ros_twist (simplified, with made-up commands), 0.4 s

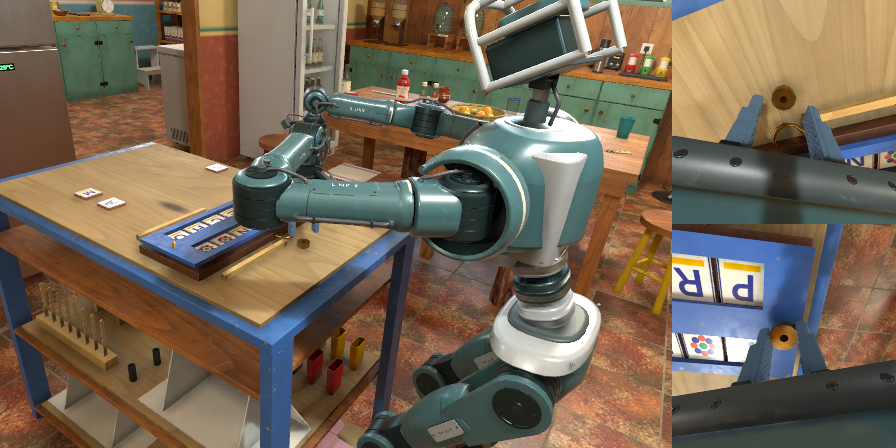R 602 -98 78, 1 0 -100, 38 -93 1, 27. L 429 143 60, -1 0 -100, 45 89 0, 46. Base. Camera -190 925 557, 51 -74 -43, -81 -59 7

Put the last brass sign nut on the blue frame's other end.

right_twist: {linear: {x: 0.000, y: 0.000, z: 0.000}, angular: {x: 0.00, y: 0.00, z: 0.00}}
right_gripper: {position: 0.018}
left_twist: {linear: {x: 0.000, y: 0.000, z: -0.067}, angular: {x: 0.00, y: 0.00, z: 0.00}}
left_gripper: {position: 0.046}
cmd_vel: {linear: {x: 0.000, y: 0.000}, angular: {z: 0.000}}
